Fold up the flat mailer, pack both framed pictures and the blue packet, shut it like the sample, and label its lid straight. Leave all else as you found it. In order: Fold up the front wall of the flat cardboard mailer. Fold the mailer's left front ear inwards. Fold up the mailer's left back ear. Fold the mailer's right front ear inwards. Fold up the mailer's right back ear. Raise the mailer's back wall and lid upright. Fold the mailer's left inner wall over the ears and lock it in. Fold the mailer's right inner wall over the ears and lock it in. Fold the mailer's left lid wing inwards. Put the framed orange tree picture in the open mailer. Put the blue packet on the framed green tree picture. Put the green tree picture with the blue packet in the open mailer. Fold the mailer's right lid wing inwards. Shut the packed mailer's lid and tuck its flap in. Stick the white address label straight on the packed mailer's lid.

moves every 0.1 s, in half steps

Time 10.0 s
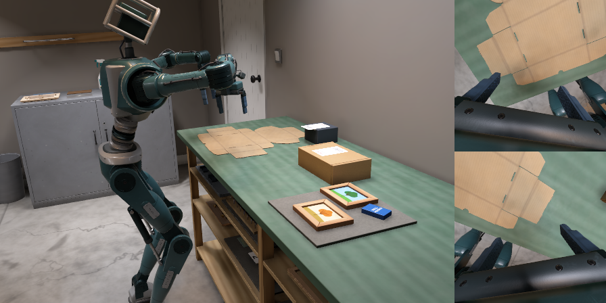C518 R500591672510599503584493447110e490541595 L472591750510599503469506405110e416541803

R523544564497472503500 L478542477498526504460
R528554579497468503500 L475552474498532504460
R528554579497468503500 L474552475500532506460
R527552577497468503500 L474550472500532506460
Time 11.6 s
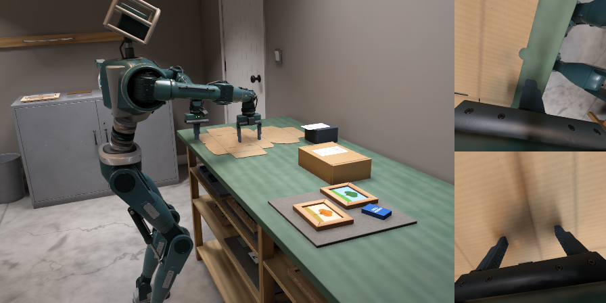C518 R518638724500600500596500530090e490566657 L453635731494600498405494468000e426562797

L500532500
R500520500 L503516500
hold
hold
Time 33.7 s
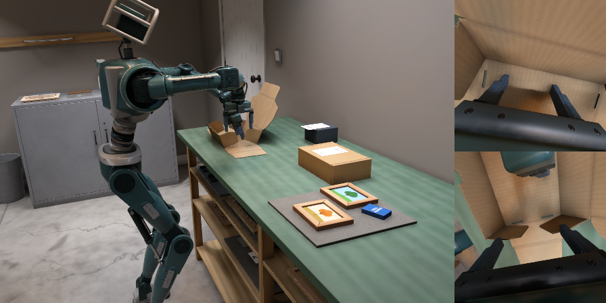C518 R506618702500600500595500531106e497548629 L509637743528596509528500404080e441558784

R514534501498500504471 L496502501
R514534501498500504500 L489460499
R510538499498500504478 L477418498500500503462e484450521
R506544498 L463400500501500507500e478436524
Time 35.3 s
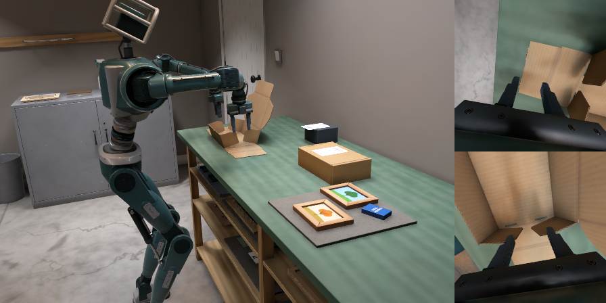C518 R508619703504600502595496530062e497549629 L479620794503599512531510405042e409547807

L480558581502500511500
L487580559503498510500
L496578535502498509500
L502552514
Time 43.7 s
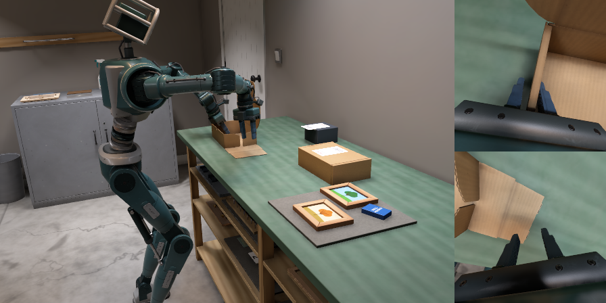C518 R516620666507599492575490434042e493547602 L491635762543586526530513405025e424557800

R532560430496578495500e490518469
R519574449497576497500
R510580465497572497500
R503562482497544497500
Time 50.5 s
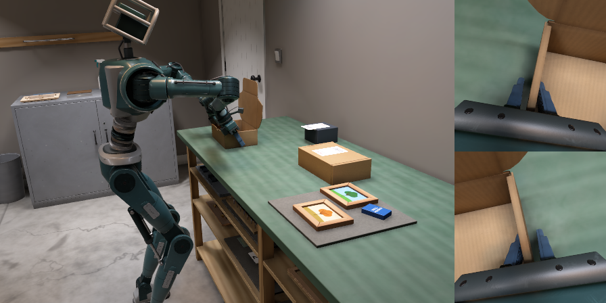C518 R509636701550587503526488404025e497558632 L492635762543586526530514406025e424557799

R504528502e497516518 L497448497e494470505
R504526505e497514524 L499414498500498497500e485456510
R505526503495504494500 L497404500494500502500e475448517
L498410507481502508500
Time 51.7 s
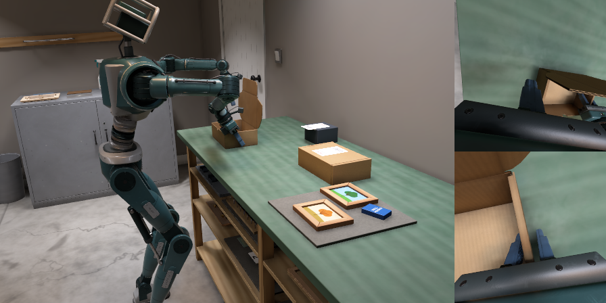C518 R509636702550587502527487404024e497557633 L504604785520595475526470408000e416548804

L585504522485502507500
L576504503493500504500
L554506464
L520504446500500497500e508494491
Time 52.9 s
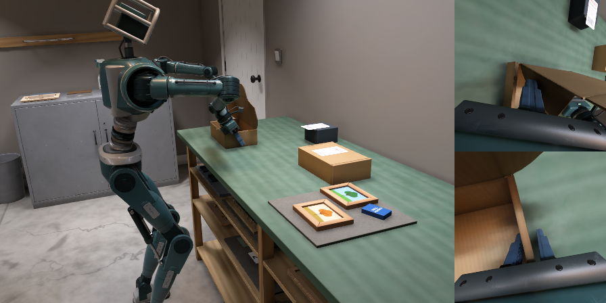C518 R509636702550587502527487405024e497558633 L499603759547582468518456412000e406550808

L554502430490504495500e557502477
L570504453492502499500
L572504480494502500500
L560504496
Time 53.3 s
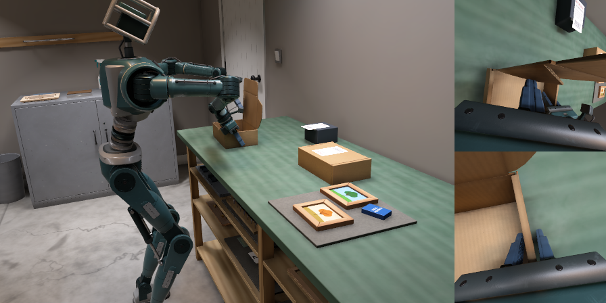C518 R509636702550587501526486404024e497558634 L513603751548580464516451414000e418551803

L534504503
hold
hold
hold
hold
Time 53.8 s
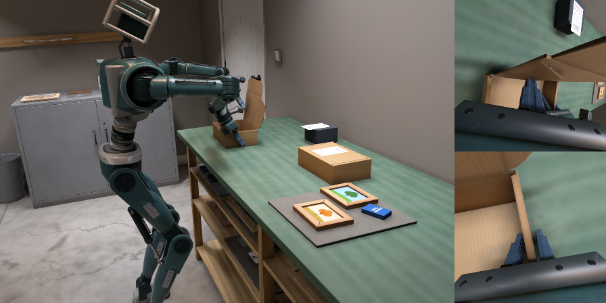C518 R509636702550587501526486404024e497558634 L515603752548580463516451414000e421552801

L487502503
L444502509
L407502514e418490539
L392504522e400488541
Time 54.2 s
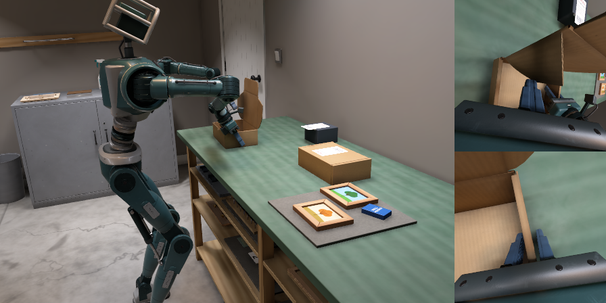C518 R509636702550587501526486404024e497558634 L504603753549580464516451414000e411551806

L409502520500500500500e414496529
L451502513
hold
hold
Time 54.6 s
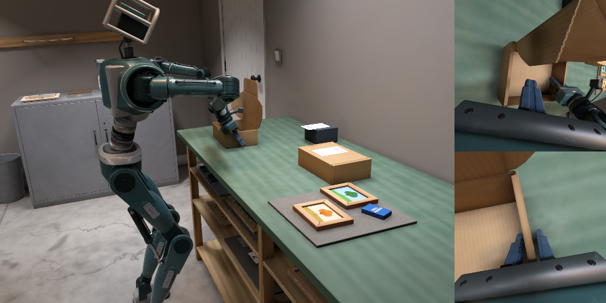C518 R509636702550587501526486404024e497558634 L491603756549579464516451414000e399550810

hold
hold
hold
L504504502
hold
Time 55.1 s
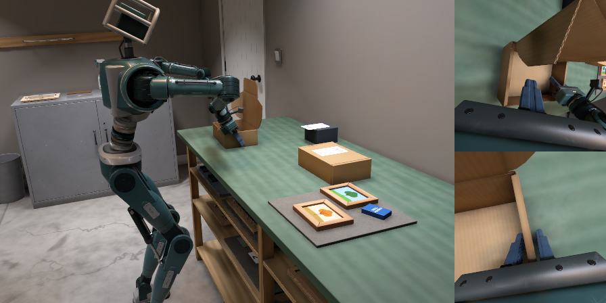C518 R509636702550587501526486404024e497558634 L491603756549579464516451414000e400550810

hold
hold
L491494502515502508526
R503518495499500496500 L480484501529504515500
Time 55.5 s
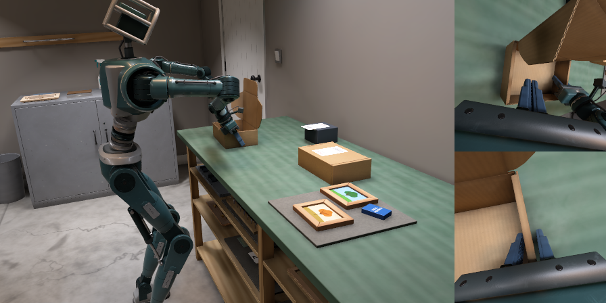C518 R509636702550587501526486404024e497558634 L490602756545584469516458411006e400549810

R498482494498496501500 L477478501534506518500
R493436492498490507500 L476480502535506520540
R492398497501486510500e503436463 L473478502536506517500e523480493
R488394492500486513526e499432462 L473478502536504517500e535462483
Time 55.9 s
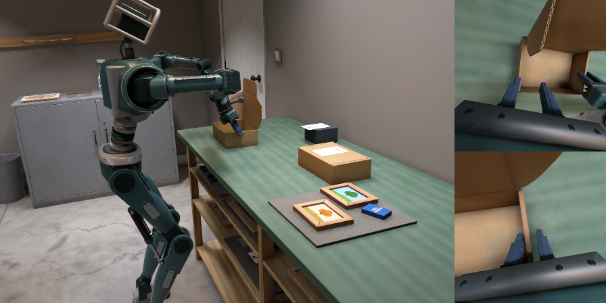C518 R507621701543590504534488407024e497551629 L484597756533594491516485403042e407543808

R492398478499486514500 L474480501535504520500e540448476
R499408459497486515500 L479480500533506517500
R505424438499486517500 L484488500519504510500
R509436421499486517500 L493496501
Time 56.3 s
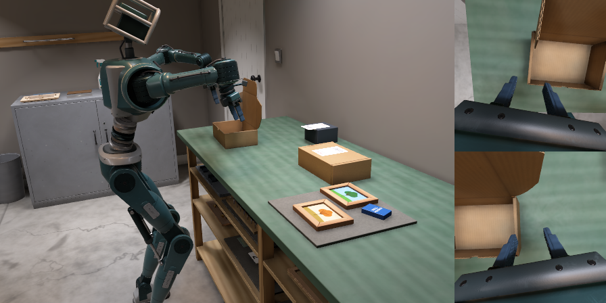C518 R507603693533594506544491411050e495540615 L480593756523597508514505401050e414535803

R511446411499486517500
R512452416499488514500e468486411 L502502499
R507472447499492508500
R501492483
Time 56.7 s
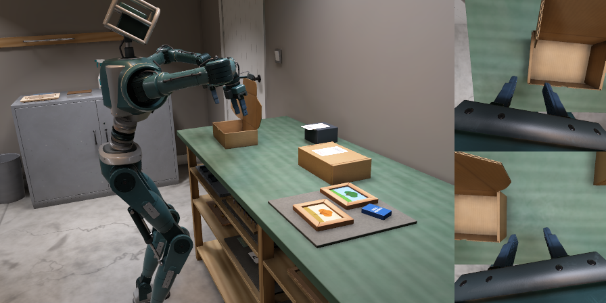C518 R509593676523597509553495415050e489537596 L480593756523597508514505401050e414535803

hold
hold
R502500499
hold
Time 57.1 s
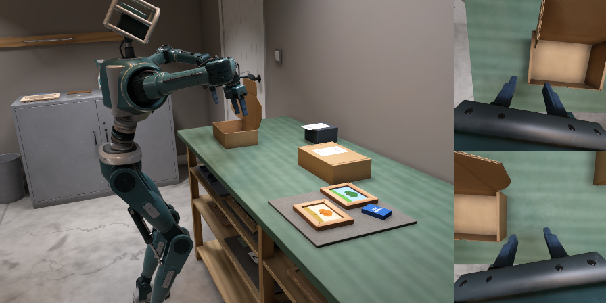C518 R509593676523597508552495415050e490537596 L480593756523597508514505401050e414535803

L499500498
L497500497
hold
hold
hold
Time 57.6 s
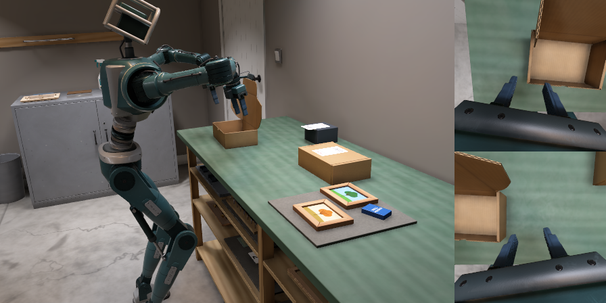C518 R509593676523597508552495415050e489537596 L480593756523597508514505401050e414535803

B500498500
B500494497
B501489494
B501483490
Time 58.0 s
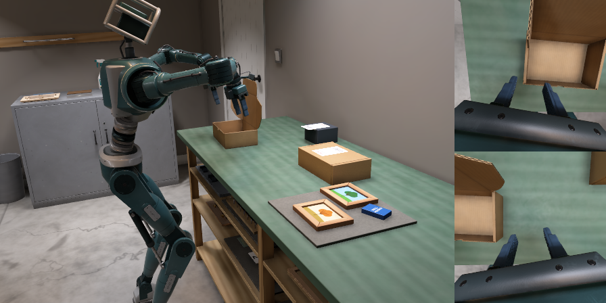C518 R510593672523597508551495414050e490537593 L482593752523597507513505401050e416535801

B502477487
B502472485
B502468483
B502466482
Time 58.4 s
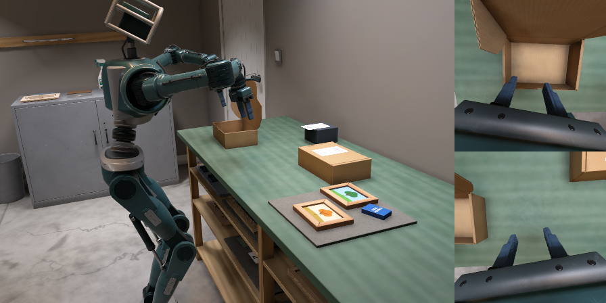C518 R514593657523597507548495412050e491537578 L489594738523597507509505400050e426535789

B502465481
B502465482
B502467482
B502470483
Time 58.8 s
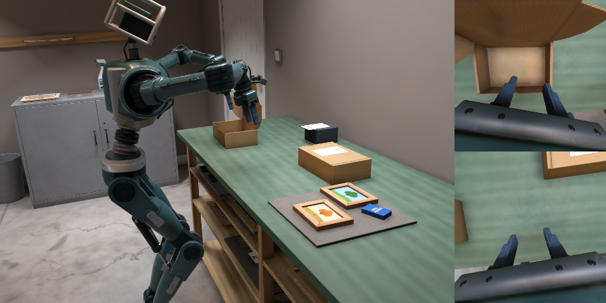C518 R519593633524597506542495409050e491537559 L500593716524597505502505400050e438535772

B502474485
B501478488
B501483491
R498500501 B501489494
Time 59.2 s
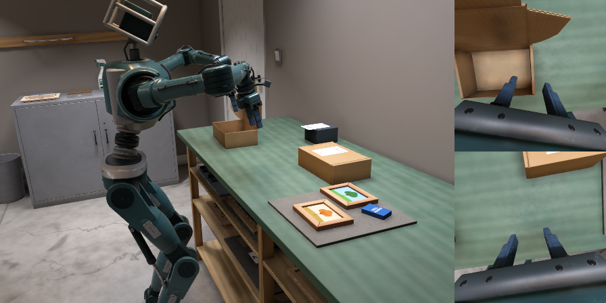C518 R521593620524597505539495408050e490537545 L504593704524597505499505400050e445535761

B500495498
B501496498
B502492496
B503486492
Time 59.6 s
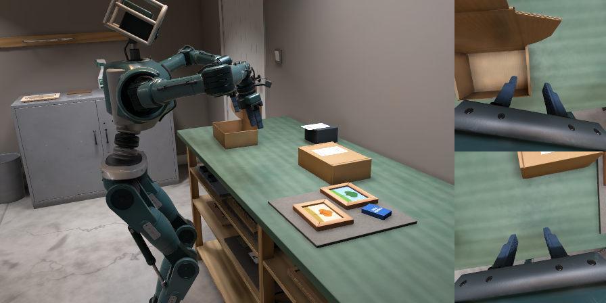C518 R522593617524597504538495408050e490537542 L506594701524597504498504400050e448535758

B505479488
B506473485
B507469483
B508467482
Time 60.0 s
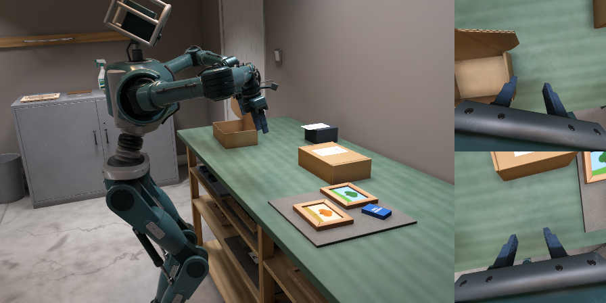C518 R526593600524597503534495406050e490537528 L514593684524597503493505400050e457535746

B508466481
B508465481
B507467482
B507469483
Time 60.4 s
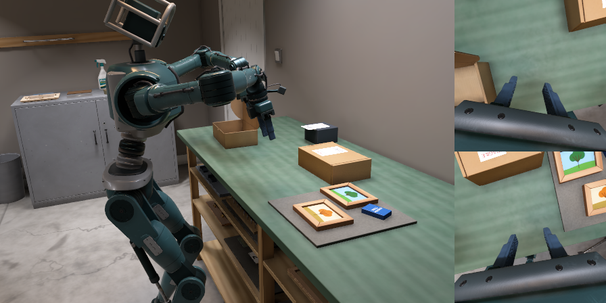C518 R529594579524597502528495404050e490537509 L522593663524597502488505401050e469535728

B506473484
B505477487
B504483490
B503489494
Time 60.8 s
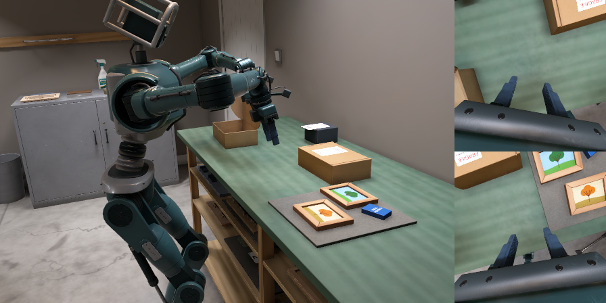C518 R531594565524597501525495403050e489537496 L527593650524597501484505401050e477535716

B501495497
B501496498
B503492496
B506485492
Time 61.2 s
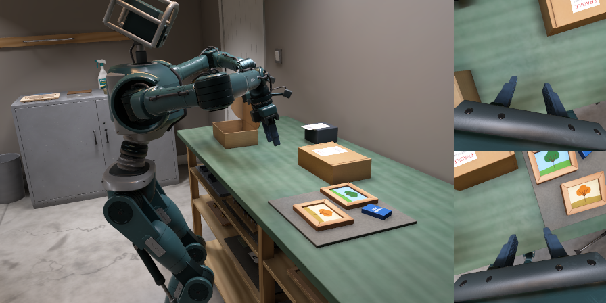C518 R531593562524597501524495403050e489537493 L528593647524597500483504402050e479535713

B508479488
B510474485
B512469483
B513466481
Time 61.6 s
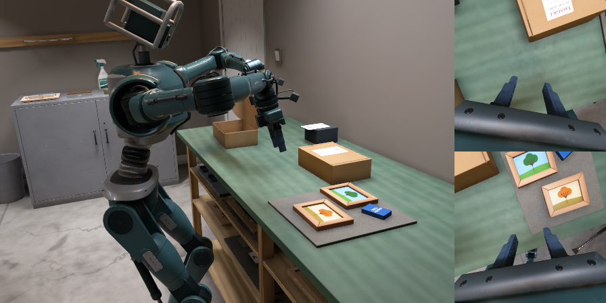C518 R534593547524597500520495402050e488537479 L534593632524597499479505402050e488535699

B513465480
B513466481
B513467482
B511470483
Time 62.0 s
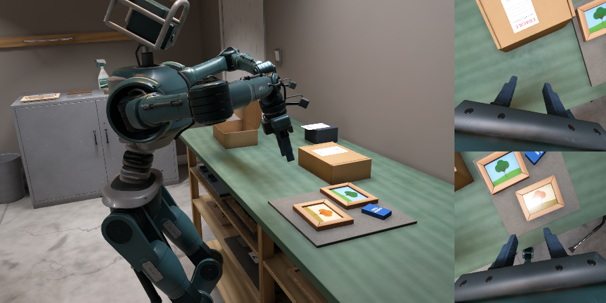C518 R537593523524597498513495401050e487537460 L543594608524597498473505404050e500535680

B510473485
B508478488
B506484491
B504491494
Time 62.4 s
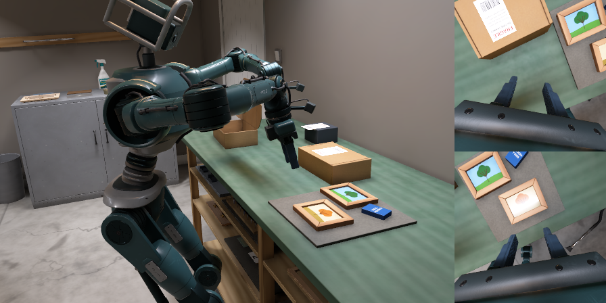C518 R538594510524597498510495401050e486537447 L547593594524597497470505405050e507535667

B502496497
B503496497
B506490494
B510483490
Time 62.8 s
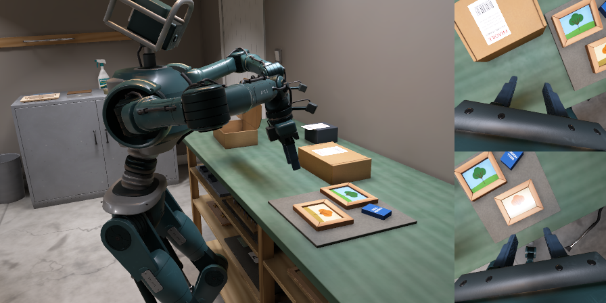C518 R539593506524597497509495401050e486537444 L549593590524597496468504405050e510535663

B514476486
B517471482
B518468480
B519467479
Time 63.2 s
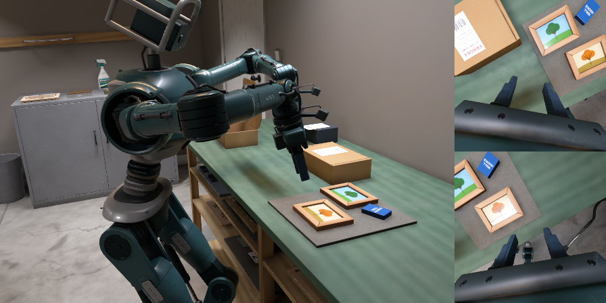C518 R541594486524597496503495400050e485537429 L556594570524597495463505407050e520535646

B520466479
B520467479
B518469481
B515474484
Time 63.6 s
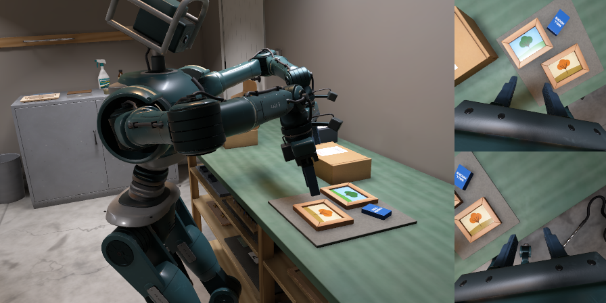C518 R543594464524597495497495400050e483537410 L563594547523597494457505410050e532535625

B512479487
B509485490
B505492494
hold
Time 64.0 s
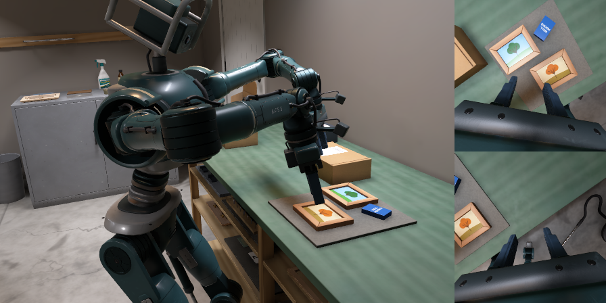C518 R543594455524597494494495400050e482537401 L565594537523597494455505411050e537535614

hold
R502516533497470503484 L533526480498510501513 B500500500
R505534561494440508500 L567552455500522503500
R510542573492428509500 L581566447500526506500
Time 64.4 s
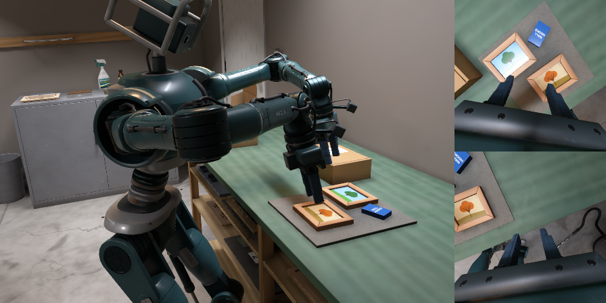C518 R544598464521598497523492403034e486539404 L574601532521597491446504416063e540538609

R509540574494428508500 L578564449498526504500
R506538574494426508500e551510541 L575562449497526503500e526534433
R507538573494428508500 L578562446498526501500
R509538572492428507500 L579562448498526501500
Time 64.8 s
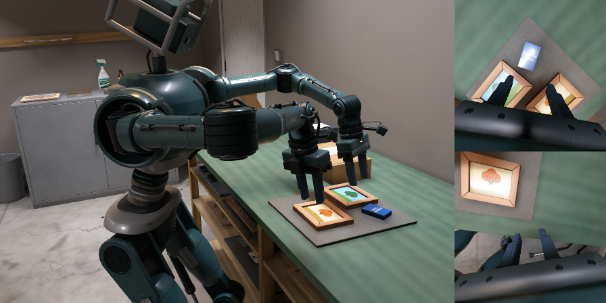C518 R545607480515599503571491430034e497542413 L591614521516598487431501428063e547546595

R506540574492428507500 L573560453497524503500
R507538573494428508500 L545536469497514500500
R507538573494428508500e546516566
R506538574492428507500 L502500499
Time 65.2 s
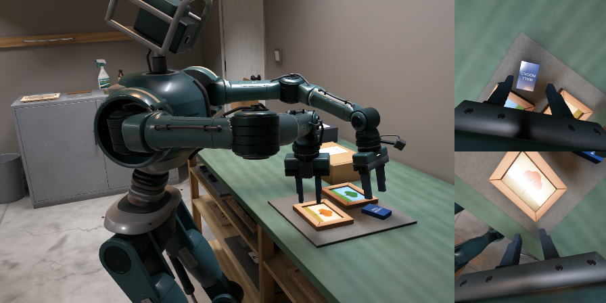C518 R547615496507600503597494478034e508546426 L599621515514598484425500434063e549553584

R506538574492428507500 L501500502
R506540571494428508500
R506538566494432508500
R504522541495458504500
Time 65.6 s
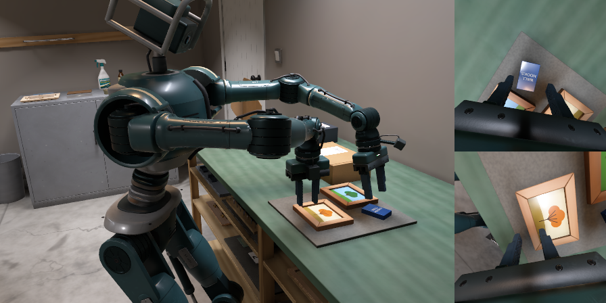C518 R548623511500600500596500528034e516552443 L599621516514598484425500434063e549553584

hold
R500500500
hold
R500500500500500500500
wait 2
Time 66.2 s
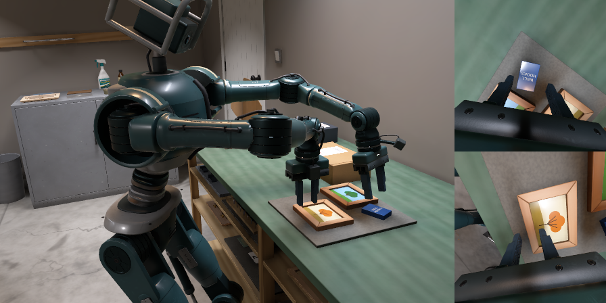C518 R548624512500600500595500530034e516553445 L599621516514598484425500434063e549553584

L503498500
hold
hold
hold
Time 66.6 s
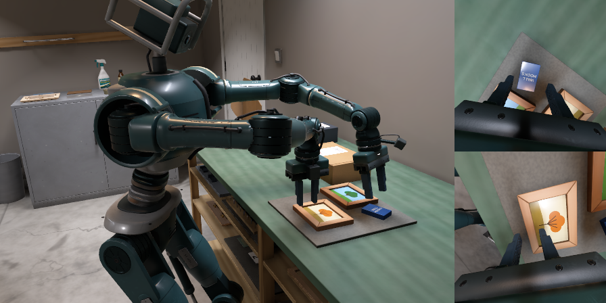C518 R548624512500600500595500530034e516553445 L599621516514598484425500434063e549553584

R501528502 L503520500
R500554503 L506542500
R500552503e502522511 L504552502
R500534500500500500466 L503548500
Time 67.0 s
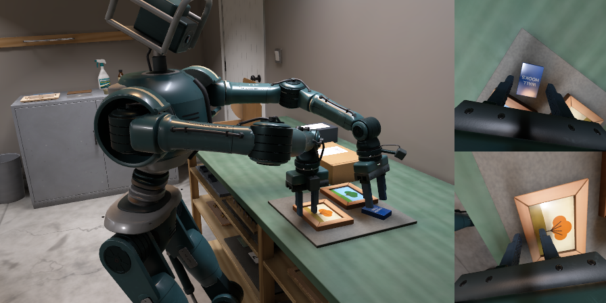C518 R548632512500600500595500530034e517557446 L600629516514598484425500434063e549557583

R500516500 L501540502
L501534502500500500479
L500518500
R500500500 L500506500
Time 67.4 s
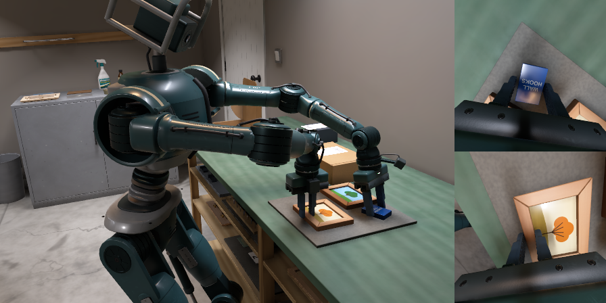C518 R548634512500600500595500530020e517558447 L600635516514598484425500434048e548560581

hold
hold
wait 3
R500496500
R500480500
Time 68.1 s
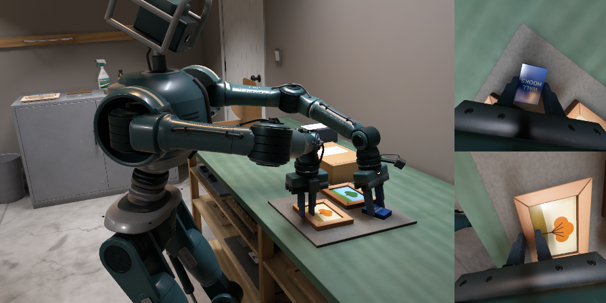C518 R548633512500600500595500530019e517558446 L600635516514598484425500434044e548560581

R502456499500502500500 L500492503500502500500
R500430494500518500500 L495454515500508500500
R500416484502534499500 L489418533500516500500e497450552
R499426459502542499500 L478438572500526500500
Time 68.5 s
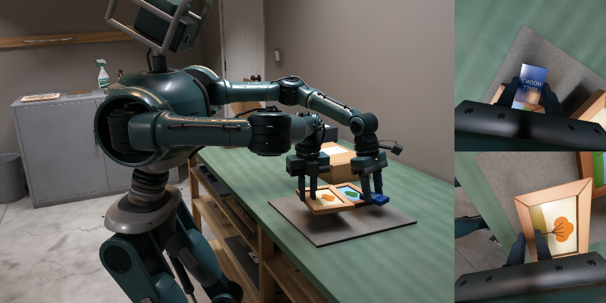C518 R548618509500600500599499514019e516551443 L599623521513598483419500441044e548555587

R498446433500542500500e477460443 L466482608501536502500
R499466416500542500500 L461506623500542500500
R498478409500542500500 L463508616500540500500
R497482408500542500500 L476506573500526500500
